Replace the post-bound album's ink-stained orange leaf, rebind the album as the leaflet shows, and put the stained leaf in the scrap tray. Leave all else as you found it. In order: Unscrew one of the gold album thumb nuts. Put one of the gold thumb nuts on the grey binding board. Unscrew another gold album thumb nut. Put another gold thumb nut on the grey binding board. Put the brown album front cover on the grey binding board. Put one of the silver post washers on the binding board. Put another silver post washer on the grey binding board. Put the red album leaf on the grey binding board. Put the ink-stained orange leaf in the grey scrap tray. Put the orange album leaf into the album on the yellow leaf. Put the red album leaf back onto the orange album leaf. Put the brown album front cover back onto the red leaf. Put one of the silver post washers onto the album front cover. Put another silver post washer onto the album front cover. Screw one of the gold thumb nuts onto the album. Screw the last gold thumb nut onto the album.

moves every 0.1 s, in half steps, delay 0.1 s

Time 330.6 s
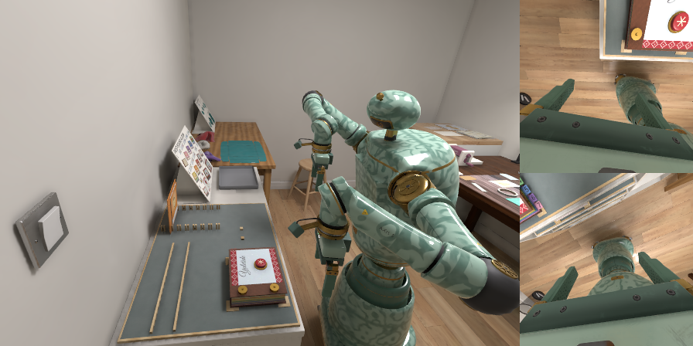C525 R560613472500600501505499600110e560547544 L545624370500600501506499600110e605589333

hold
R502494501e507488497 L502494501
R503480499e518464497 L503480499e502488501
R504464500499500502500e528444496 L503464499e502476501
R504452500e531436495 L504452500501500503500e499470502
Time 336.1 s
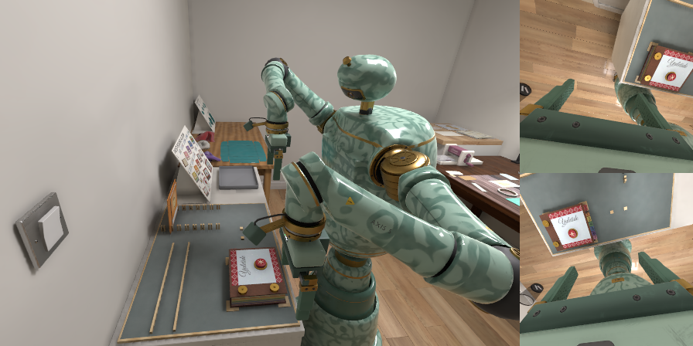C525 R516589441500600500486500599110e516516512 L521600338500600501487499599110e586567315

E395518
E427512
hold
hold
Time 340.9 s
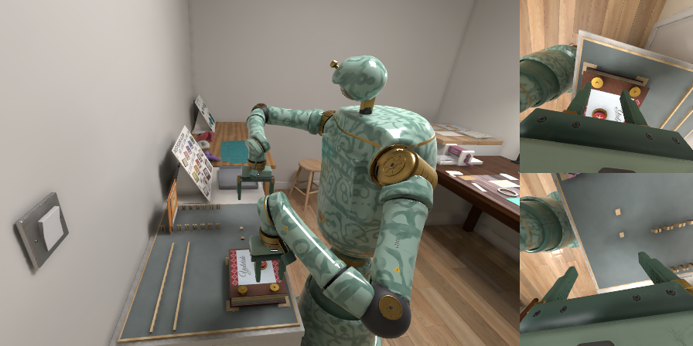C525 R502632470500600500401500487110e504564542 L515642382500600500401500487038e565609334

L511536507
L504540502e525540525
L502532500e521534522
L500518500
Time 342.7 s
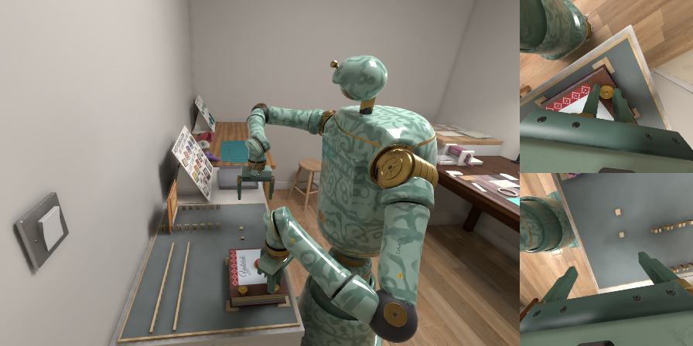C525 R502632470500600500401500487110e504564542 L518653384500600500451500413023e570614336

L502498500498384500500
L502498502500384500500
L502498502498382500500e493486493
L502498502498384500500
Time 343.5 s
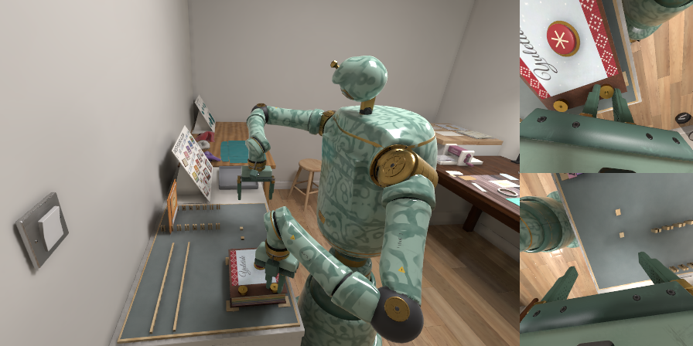C525 R503632470500600500401500487110e504564542 L518653384500600500595500469023e568607331

L500498502500384500500
L500498502500384500500e494494497
L500498502498384502500
L500498502498384502500
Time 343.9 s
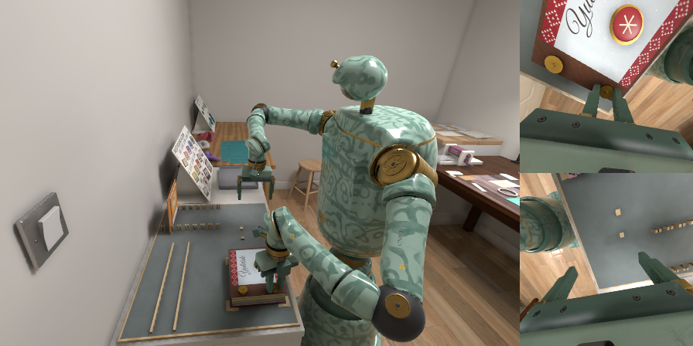C525 R503632470500600500401500487110e504564542 L518653384500600500584499554023e567604330

L498498502500384502500
L498498502500384502500e498494498
L498498502498384502500
L498498500498386502500
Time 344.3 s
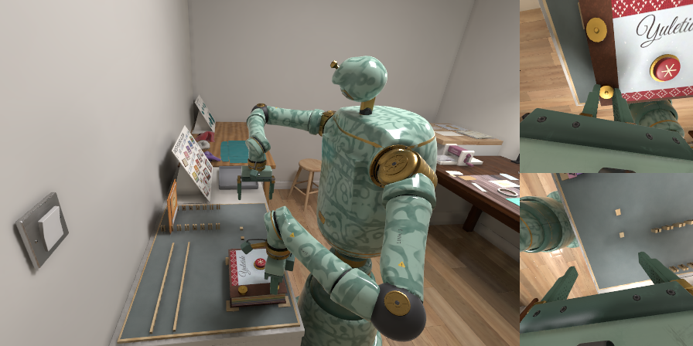C525 R503632470500600500401500487110e504564542 L518653384500600500511500599023e566602329

L500498500500386502500
L500498500500384502500e498494498
L500498500498392500500
L500498500500432500500
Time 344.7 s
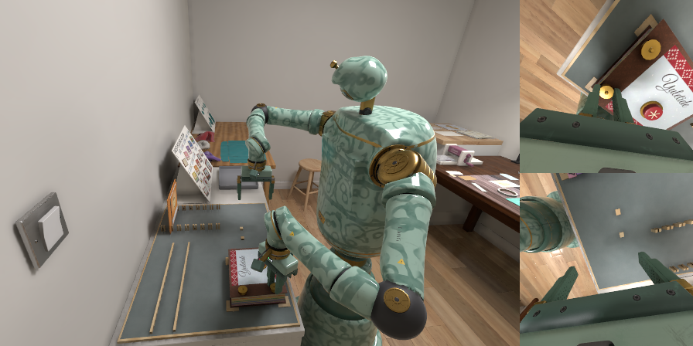C525 R502632470500600500401500487110e504564542 L518653384500600500431500572023e565600328

hold
hold
hold
L500498500500548500515
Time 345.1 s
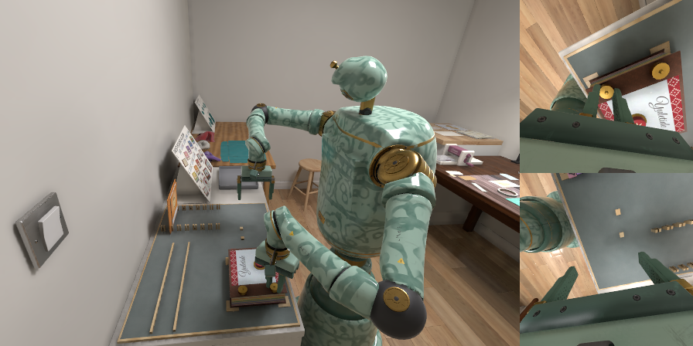C525 R502632470500600500401500487110e504564542 L518653384500600501413500549023e565599328

L500498500500596500511
L500498500500614500500e505512505
L502500500500614500500
L502500500500614500500
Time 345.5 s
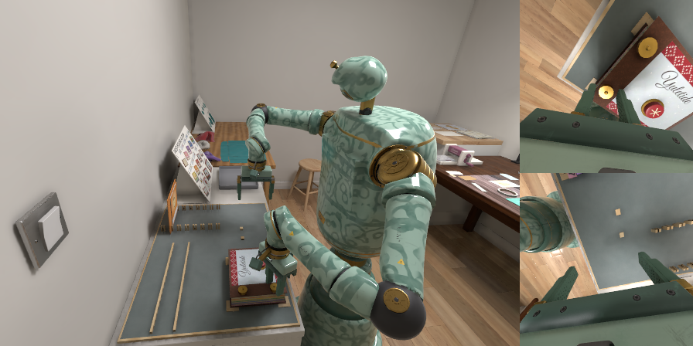C525 R502632470500600500401500487110e504564542 L518652384500600500453500588038e565600328

L500500500500614500500
L500500502500616498500e503512506
L500498502500614498500
L502498500500614500500
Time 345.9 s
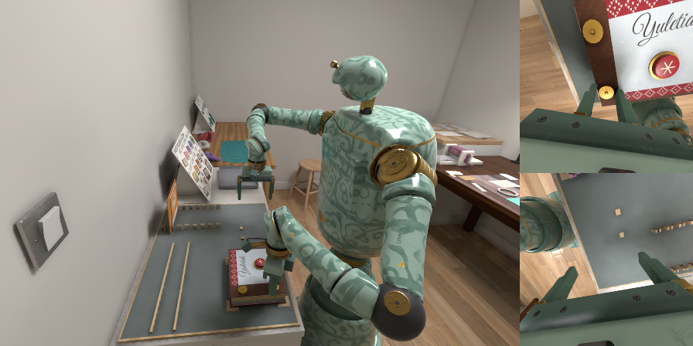C525 R502632470500600500401500487110e504564542 L518652384500600500538500592034e566602329

L502500500500614500500e507514505
L500500498500614500500
L500500500500614500500
L500500500500614500500e503514508
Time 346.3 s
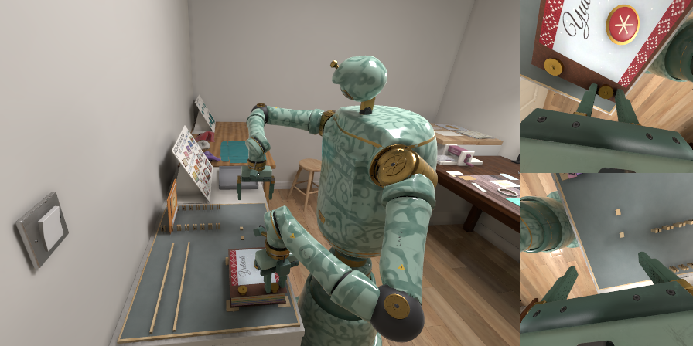C525 R502632470500600500401500487110e504564542 L518652384500600500595500530034e567605330

L502500502500614500500
L502500500500614500500
L500498500500614500500e505514509
L500498500500614498500
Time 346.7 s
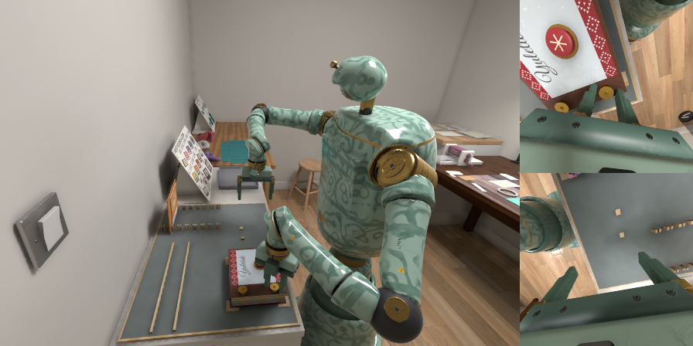C525 R502632470500600500401500487110e504564542 L518652384500600500584500446034e568607332

L500500500500614500500
L502500500500614500500e507518509
L502498500500614500500
L500500502500614500500
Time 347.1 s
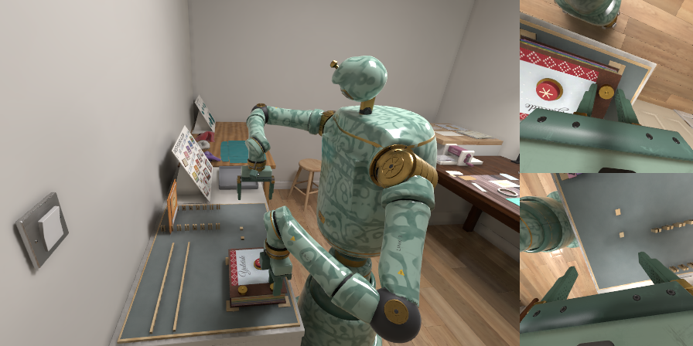C525 R502632470500600500401500487110e504564542 L518652384500600500513500401034e569611334

L500500502500614500500e506518513
L502500500500614498500
L502500500500598498466e506518513
L500498500500516500500
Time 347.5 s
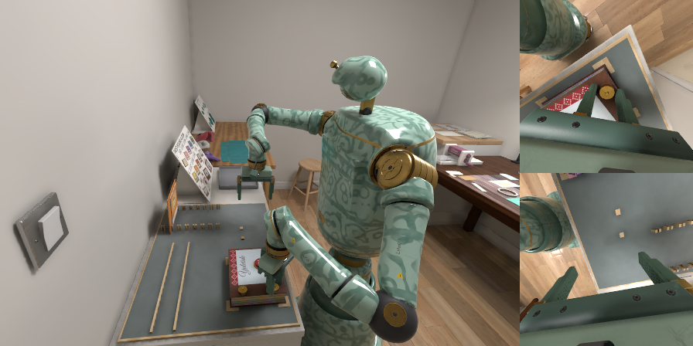C525 R502632470500600500401500487110e504564542 L518652384500600500432500427034e570614336

L500500502500428502500
L500500500500388502500e495484489
L502498500500382500500
L502498500500382500500e495482489
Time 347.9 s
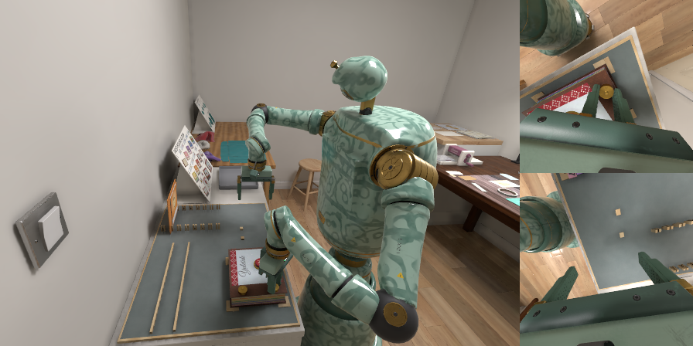C525 R503632470500600500401500487110e504564542 L518652384500600500457500410024e570613335

L502498500500382502500
L502498502500382502500
L500498502500382500500e493486493
L500498502500384500500
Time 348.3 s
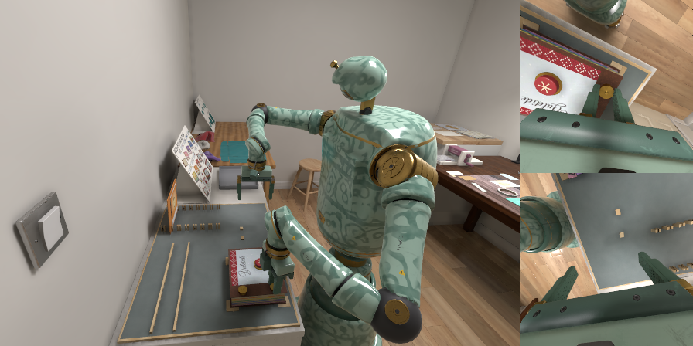C525 R502632470500600500401500487110e504564542 L518652384499600500544500410024e569609332

L500498502500384500500
L500498502500382500500e495488493
L500498502500382500500
L500498502500382500500
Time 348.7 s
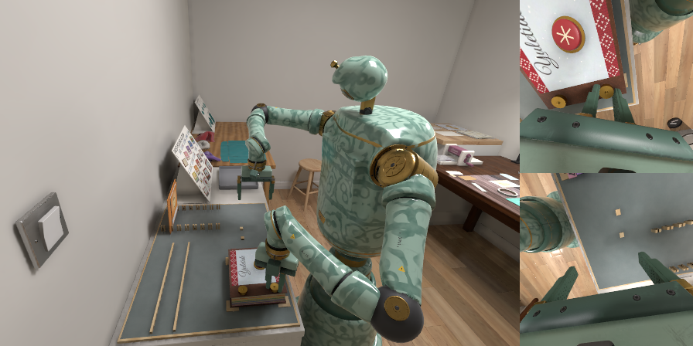C525 R502632470500600500401500487110e504564542 L518652384500600500598500479024e567606331

L500498502500382502500e497492494
L500498500500384502500
L500498500500382500500
L500498500500382500500
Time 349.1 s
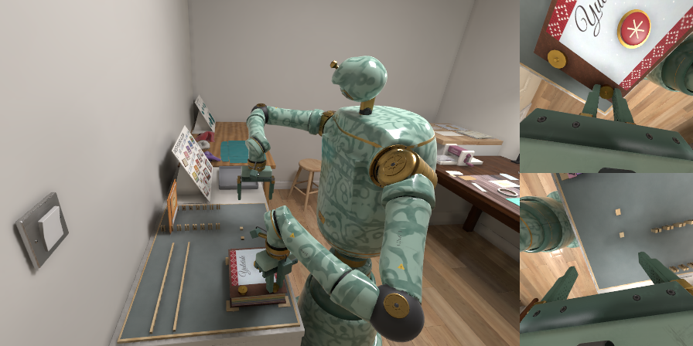C525 R502632470500600500401500487110e504564542 L518652384500600500578500563023e566604330

L500498500500384502500e500494498
L502498500498384502500
L502498500498382502500
L500498502500382500500
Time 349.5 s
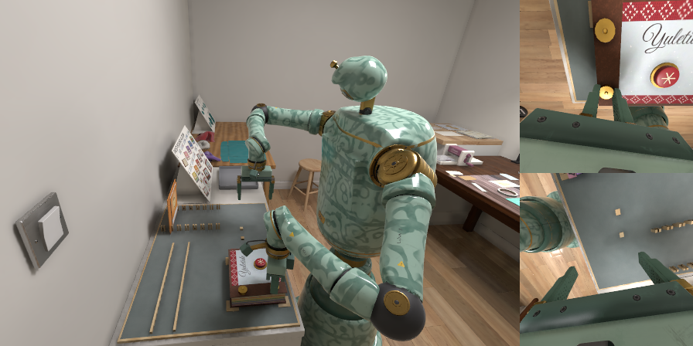C525 R502632470500600500401500487110e504564542 L518652384500600500499500600023e566601329

L500498502500384500500
L500498502500384502500e498496498
L500498502500390502500
L500498502500432500500
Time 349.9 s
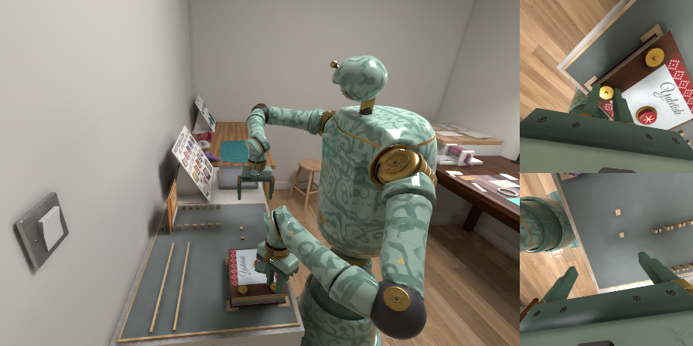C525 R502632470500600500401500487110e504564542 L518652384500600500421500562023e565599328

L500498502500478500500
hold
L500498502500500500500
hold
L500498502500508500514
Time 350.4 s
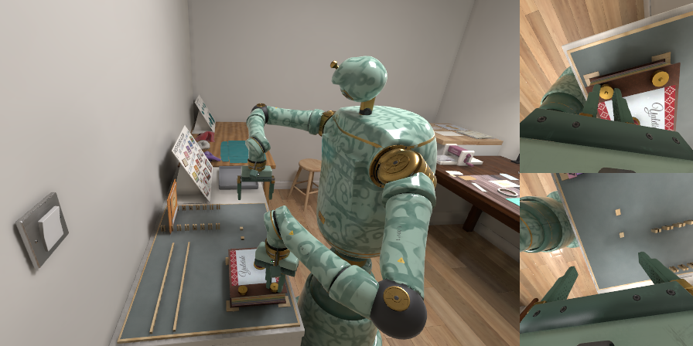C525 R502632470500600500401500487110e504564542 L518652384500600500406500535023e564598328

L500498502500550500511
L500498502500596500500
L502500500500614500500e507512505
L502500498500618500500
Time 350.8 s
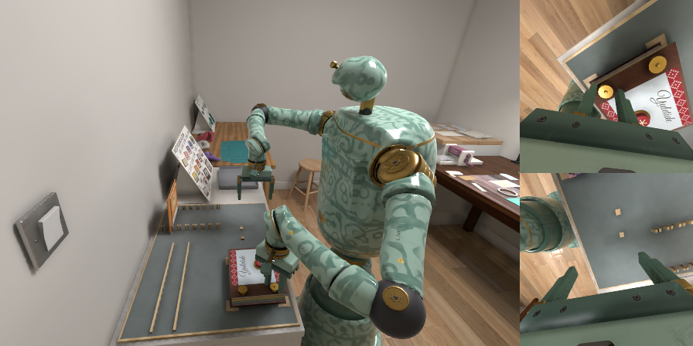C525 R502632470500600500401500487110e504564542 L518652384500600500426500567034e564599328

L500500500500618500500
L500500500500618498500
L500498500500618498500e503514506
L502498500500616500500
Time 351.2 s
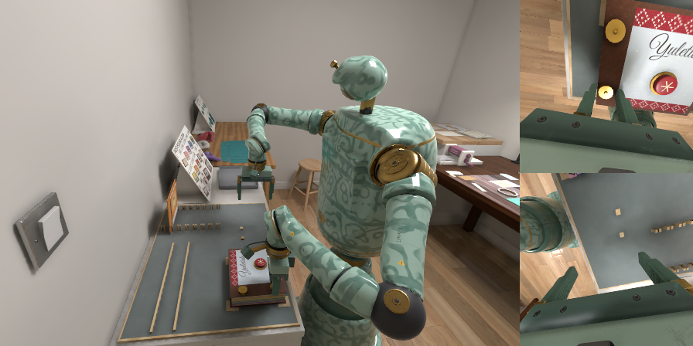C525 R502632470500600500401500487110e504564542 L518652384500600500506500600034e565601329

L502500500500616500500
L500500500500618500500
L500500500500618500500e505514507
L502500500500616500500
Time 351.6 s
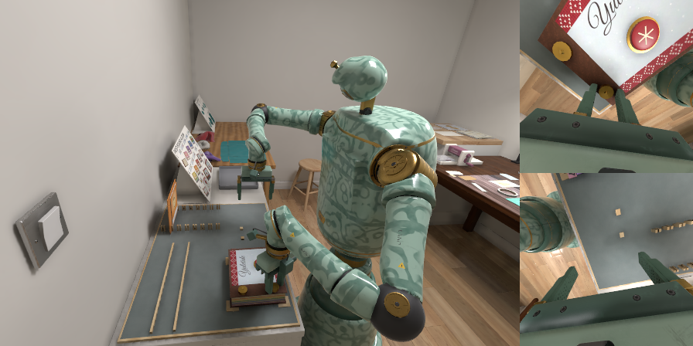C525 R502632470500600500401500487110e504564542 L518652384500600500582500557034e566603330

L502500500500618498500
L500498500500618500500e503514508
L500498502500618500500
L502500500500616500500
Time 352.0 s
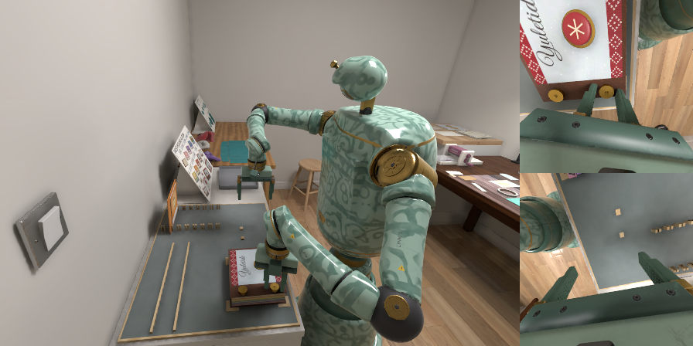C525 R502632470500600500401500487110e504564542 L518652384500600500596500471034e567606331

L500500500500616500500e507516509
L500500500500618500500
L500500500500618500500e505518511
L502500500500616500500
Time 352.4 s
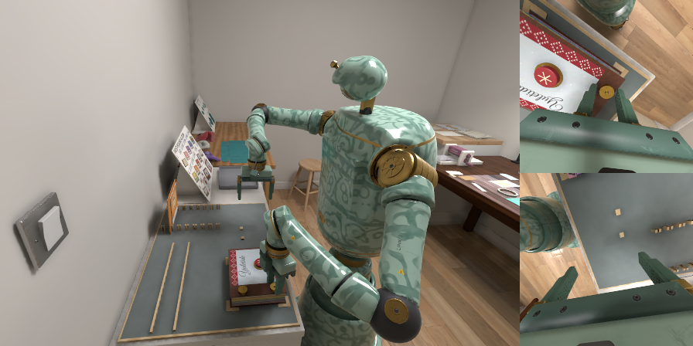C525 R502632470500600500401500487110e504564542 L518652384500600500538500407034e569609333

L502500502500618500500e505518511
L500498500500618500500
L500498500500618498500e506520515
L502500500500600498466
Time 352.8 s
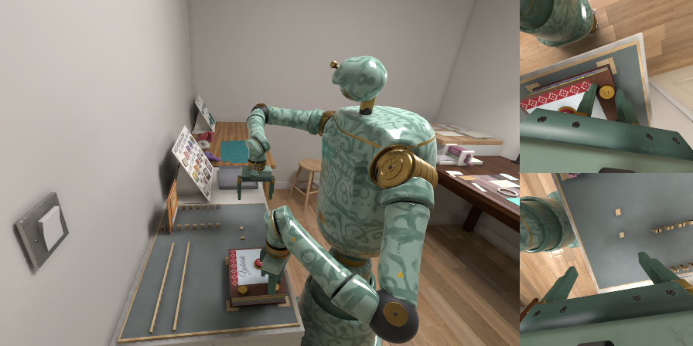C525 R502632470500600500401500487110e504564542 L518652384500600500451500413034e570613335

L502500500500516500500
L500500500500428502500
L500500500500390502500e495484489
L500500500498382500500
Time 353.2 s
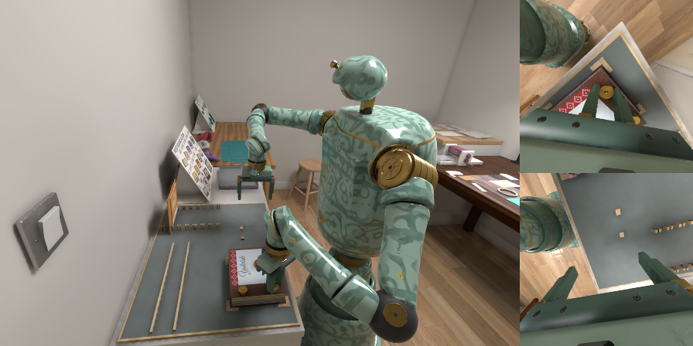C525 R503632470500600500401500487110e504564542 L518652384500600500438500422024e570614336

L500500500498382500500e493484489
L500500500498382502500
L500498500498382502500
L500498502500382500500e493486493
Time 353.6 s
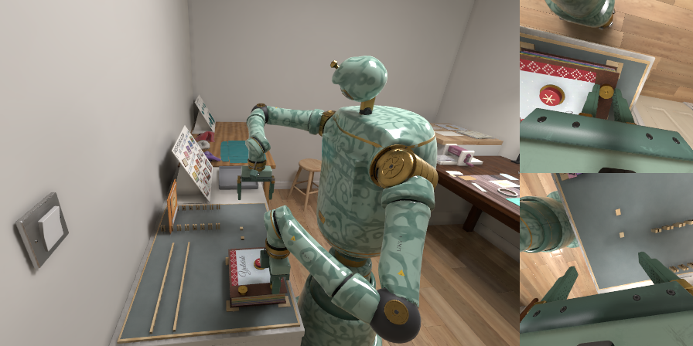C525 R503632470500600500401500487110e504564542 L518652384500600500523500403024e569610333

L500498502500384500500
L500498502500384500500
L500498502500382500500e495488495
L500498502500382502500
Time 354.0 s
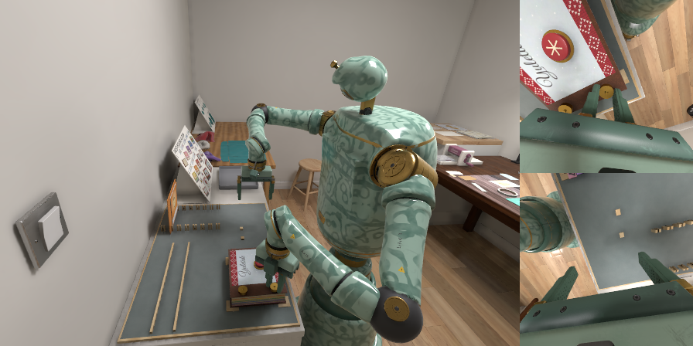C525 R503632470500600500401500487110e504564542 L518652384500600500590500457024e567606331

L500498502500384502500
L500498502500382500500e495490495
L500498502500382500500
L500498502500382502500
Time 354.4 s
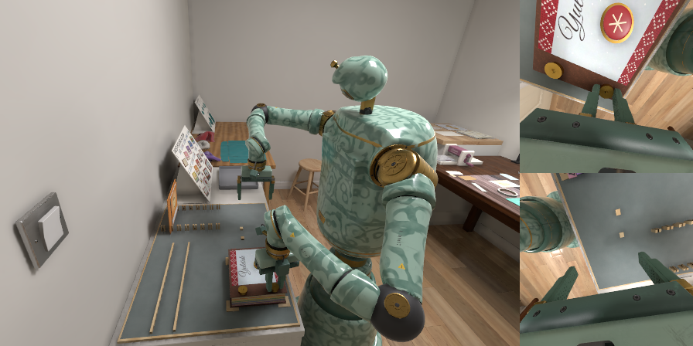C525 R502632470500600500401500487110e504564542 L518652384500600500590500544024e567604330

L500498502500382502500
L500498500498384500500e496494498
L500498500498384500500
L500498500498384502500
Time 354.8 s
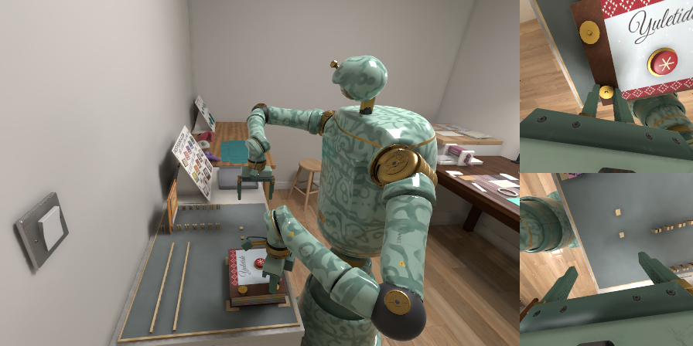C525 R502632470500600500401500487110e504564542 L518652384501600500522500598024e566601329

L500498500498382502500
L500498500500382500500e496494498
L500498500500382500500
L500498500498392502500
